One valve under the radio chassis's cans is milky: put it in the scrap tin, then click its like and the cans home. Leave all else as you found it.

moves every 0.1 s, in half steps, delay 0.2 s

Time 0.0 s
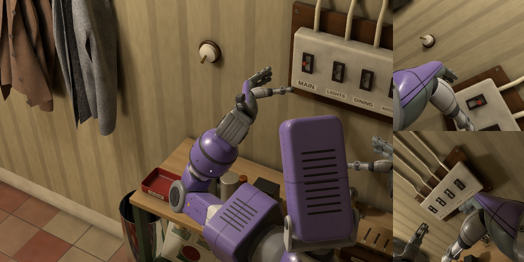C539 R589758546428518567568502573096t515488623i521606624m504606625r487607622e658802481 L545756620590490542541490410096t515512623i521394624m504394625r487393622e481827581

hold
B499501500
B497504502
B495509503
B492514505
B490519506
B487522508
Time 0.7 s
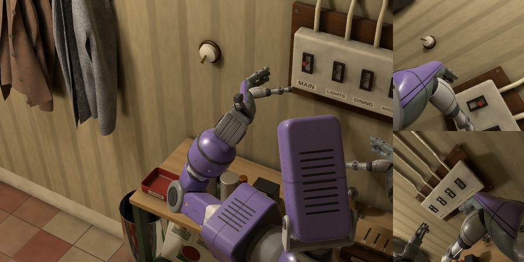C539 R586758547427518566568502574096t515488623i521606624m504606625r487607622e654802483 L541756621590491543542490410096t515512623i521394624m504394625r487393622e476827582

B485526509
B483529510
B481532511
B480533511
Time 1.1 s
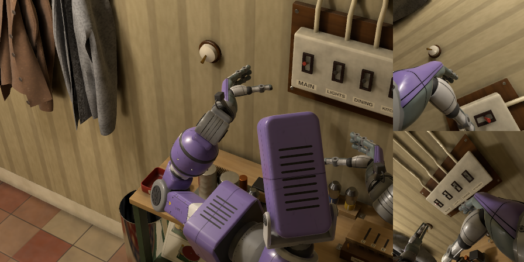C539 R573758551426518564566502575096t515488623i521606624m504606625r487607622e641802489 L526756624589491545544490411096t515512623i521394624m504394625r487393622e461827583

B479535512
B479536513
B478537513
B478538513
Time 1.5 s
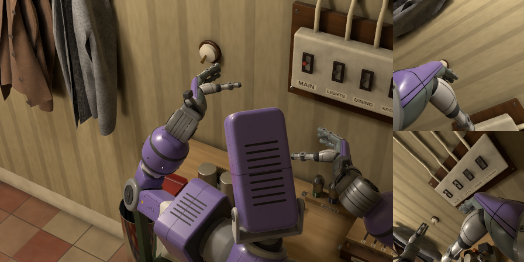C539 R553758557423518562563502578096t515488623i521606624m504606625r487607622e623802498 L504756628587491548547490413096t515512623i521394624m504394625r487393622e440827585

B478537513
B479536512
B479534512
B480533511
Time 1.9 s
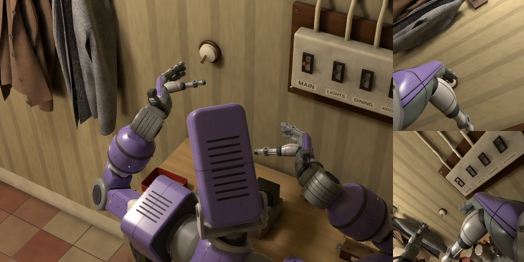C539 R531758562421518559560502580096t515488623i521606624m504606625r487607622e604802506 L479756631585490552551489414096t515512623i521394624m504394625r487393622e418827586

B482530510
B485527509
B487523508
B489519507
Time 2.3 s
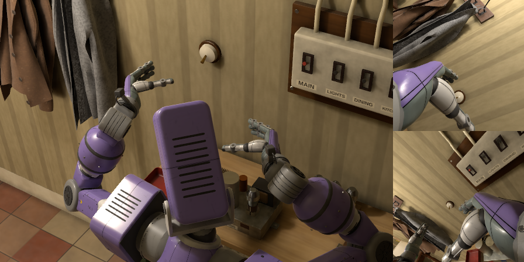C539 R513758566419518556557502582096t515488623i521606624m504606625r487607622e588802511 L459756633583490554553489416096t515512623i521394624m504394625r487393622e400827586

B491515506
B493511504
B496507502
hold
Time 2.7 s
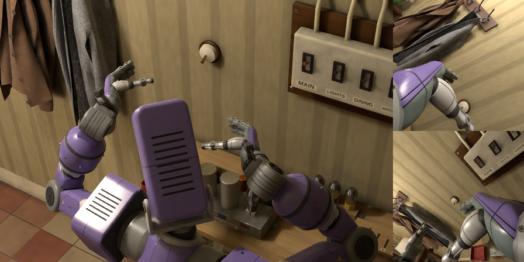C539 R502758568418518554556502583096t515488623i521606624m504606625r487607622e580802514 L446756634582490556555490417096t515512623i521394624m504394625r487393622e390827585

hold
hold
hold
hold
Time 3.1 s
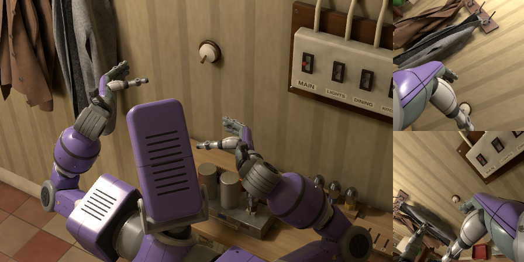C539 R501758568418518554556502583096t515488623i521606624m504606625r487607622e579802515 L446756634582491556555490417096t515512623i521394624m504394625r487393622e389827585

hold
hold
hold
E488498
E462493
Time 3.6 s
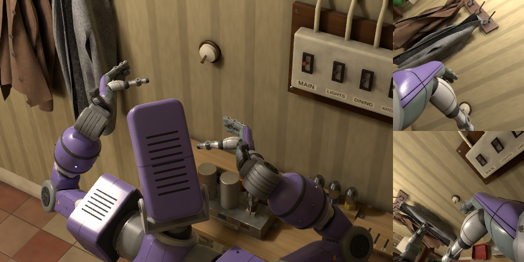C539 R501758568418518554556502583096t515488623i521606624m504606625r487607622e579802515 L446756634582490556555490417096t515512623i521394624m504394625r487393622e389827585

E427487
E397482
E380479
E383479
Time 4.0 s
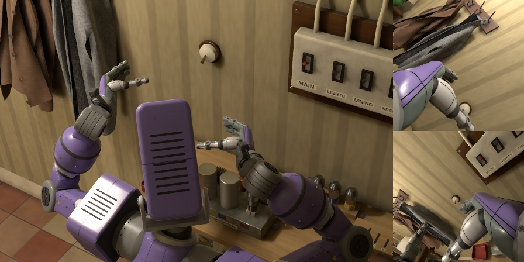C539 R501758568418518554556502583096t515488623i521606624m504606625r487607622e579802515 L446756634582490556555490417096t515512623i521394624m504394625r487393622e389827585

E405483
E439489
hold
hold
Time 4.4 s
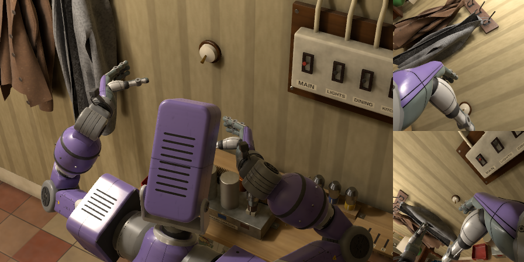C539 R501758568418518554556502583096t515488623i521606624m504606625r487607622e579802515 L446756634582490556555490417096t515512623i521394624m504394625r487393622e389827585

hold
hold
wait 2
R501508506498500496500t500502501i500498501m500498500r500498500 L507506501499502503500t500498501i500502501m500502500r500502500
R501516513497502493500t500507501i500493501m500492500r500492500 L519516502499506507500t500493501i500507501m500508500r500508500
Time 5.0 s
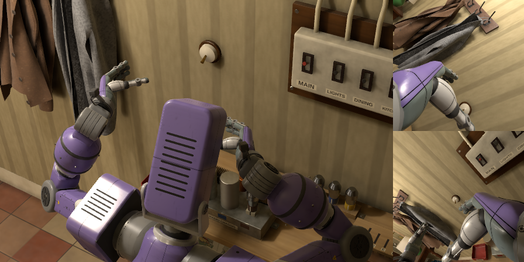C539 R501758568418518554556502583096t515488623i521606624m504606625r487607622e579802515 L446756634582490556555490417096t515512623i521394624m504394625r487393622e389827585

R505532524493502490500t500511501i500489501m500488500r500488500 L535530504500510513500t500489501i500511501m500512500r500512500
R508548536489502485500t500512501i500487500m500488500r500488500 L548542504498516519500t500488500i500513500m500512500r500512500
R510562546487504482500t500505501i500498500m500499500r500495500 L557552504498520523500t500488500i500511500m500512500r500512500
R510574550488504479500t501521500i500490501m500495500r500496500 L560560505497522528500t500488500i500512500m500512500r500512500
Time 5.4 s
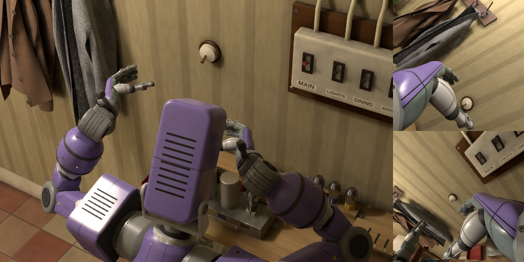C539 R502765573420527554557502582081t515499624i521594625m504595625r488595622e579804514 L453762634587499550550494413081t515501624i521406625m504405625r488405622e389829585

R512580554488502479500t500503500i500498500 L560564505498524529500t500494500i500503500m500501500r500507500
R514580553487502482500t500515500i500489500m500493500 L556564502498524529500t501479499i500511500m500505500r500506500
R516580552487504482500t499492499i500502499m500498500r500499500 L551566501497524528500t500496500i500503500m500504500
R517580551490502483500 L547566500496524529500t500488499i500508499
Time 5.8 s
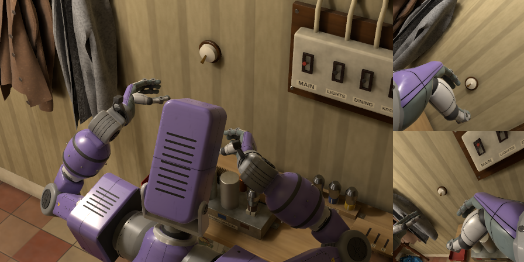C539 R505782584427544552558501581064t515509625i521588626m504590625r488592622e578810514 L466777634592519534535501406060t515489624i521416626m504412625r488415622e389831583

R517582551491502485500m500501500 L543566498496524530500t499506500i500499500m500503500
R517584551489502485500 L540568497498524529500
R517584551489500485500 L535568495497524528500
R517582550491500486500 L531568495497524528500
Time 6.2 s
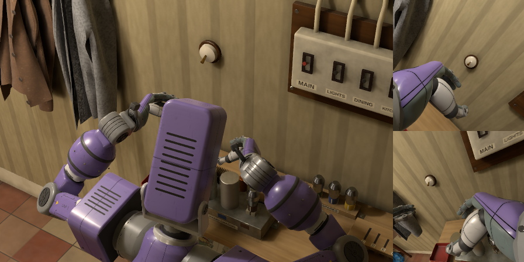C539 R509800595434557549560501580071t515504624i521590625m504590625r488591622e577815514 L475792633590539517516505401051t515485624i521420625m504418625r488418622e387830582

R518584549491502486500 L528568494497526528500e484478499
R518580549491502486500 L525568493497524528500
R518570543492500488500 L520570491497524528500
R514560535494500492500 L517570490497524528500
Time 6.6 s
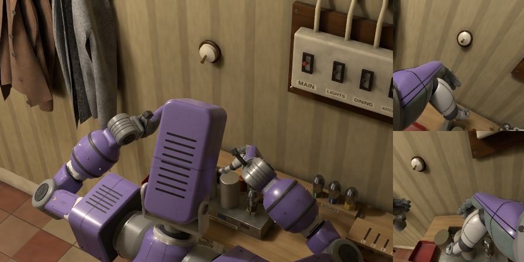C539 R513821607441567544559500580072t514503624i521590625m504590625r488591622e574820515 L482810631580559498495505400053t515487624i521419626m504418625r488418622e384826582

R509542524497500495500 L513562490498522525500
R506526513498500496500 L509552491499518522500
R503512505 L506536493499514516500
L503522496498508510500
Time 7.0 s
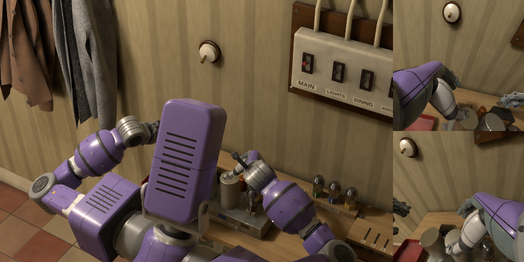C539 R515829612443571542559500581072t514503624i521590625m504590625r488591622e573823516 L484822629569572487480501402054t515487624i521419626m504418625r488418622e383821583

L501510497
hold
L500500500
hold
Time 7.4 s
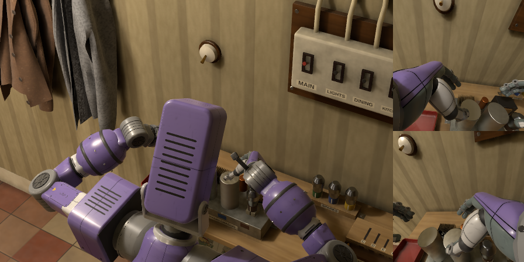C539 R515829612443571542559500581072t514503624i521590625m504590625r488591622e573823516 L484825628565574484477500403054t515487624i521419626m504418625r488418622e383820584

hold
R496506502
R491514504
R485528505
R480542505t501504500i500497500m500497500r500497500
R486550504t501506500i500496500m500499500r500496500
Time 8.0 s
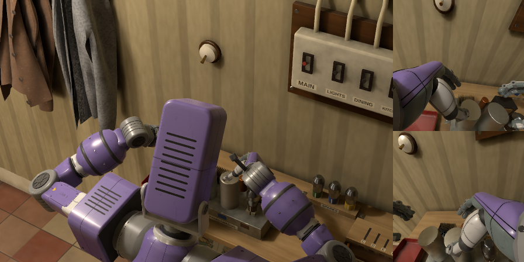C539 R514832612443571542559500581072t514503624i521590625m504590625r488591622e571825516 L484825628565574484477500403054t515487624i521419626m504418625r488418622e383820584

R493550503t501517500i500490501m500495500r500493500
R497538499t500504500i500496500m500496500r500497500
R499524498t500499500i500492500m500491500r500493500
R502512499i500501500m500488500r500489500
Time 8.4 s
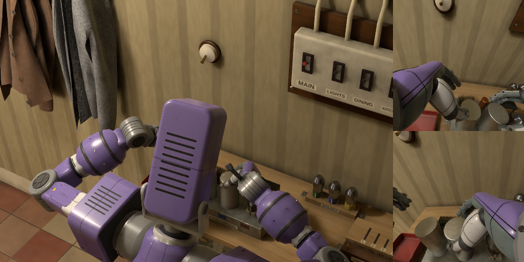C539 R511842613443571542559500581056t516513624i521583626m504585625r488585622e569830515 L484825628565574484477500403054t515487624i521419626m504418625r488418622e383820584

Ri500501500m500488500r500488500
Rt500513499i500494499m500499499r500496500
Rt502534494i499482497m500497498
R498500501t504549485i499473494m500491496r500502500
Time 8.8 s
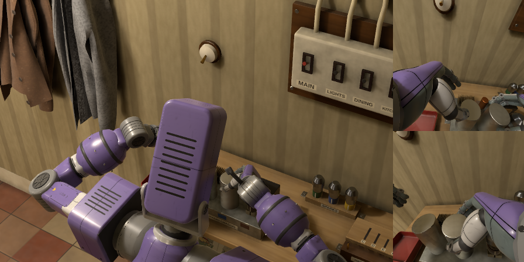C539 R512843613443571542559500581056t515509624i521581625m504578626r488574622e569831515 L484825628565574484477500403054t515487624i521419626m504418625r488418622e383820584

R500494500t503546485i499474494m500486496
R501488502t503546484i500470493m501482496r500492499
R501484502i500469492
R500480500
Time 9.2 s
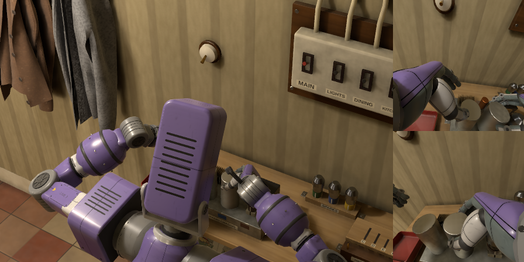C539 R512842613443571542559500581050t516515624i521580625m503580625r487576622e569830515 L484825628565574484477500403054t515487624i521419626m504418625r488418622e383820584

R500468500t503547483r501493498
R500454500
R498440501i498473493
R498428501
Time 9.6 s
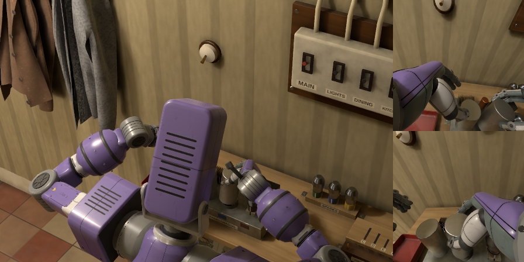C539 R512836613443571542559500580049t516514625i523577625m504579625r487574621e570827517 L484825628565574484477500403054t515487624i521419626m504418625r488418622e383820584

R500426500
R500436500
R500456500
R500474500
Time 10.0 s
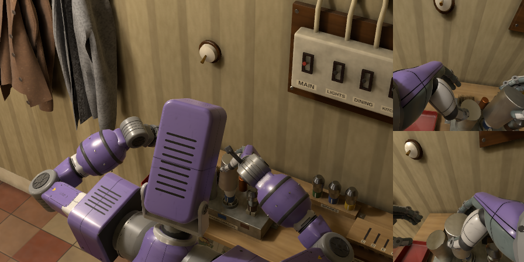C539 R512821613443571542559500581049t516514625i522577625m504579625r487574621e571818521 L484825628565574484477500403054t515487624i521419626m504418625r488418622e383820584

R500488500
hold
R500498500
hold
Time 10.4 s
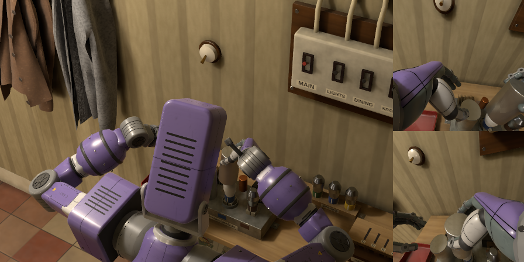C539 R512817613443571542559500581049t516514625i522577625m504579625r487574621e571816522 L484825628565574484477500403054t515487624i521419626m504418625r488418622e383820584

R500498500t503545484i498474493m500484496r501494499
R498492496t502542486i498476494m500485496r501495499
R497484488t502540488i498477495m500486497 L502500499
R507478472t502539489i498478495 L507502497501504502500
R524480456t502538489m501487497 L515502493502508504500
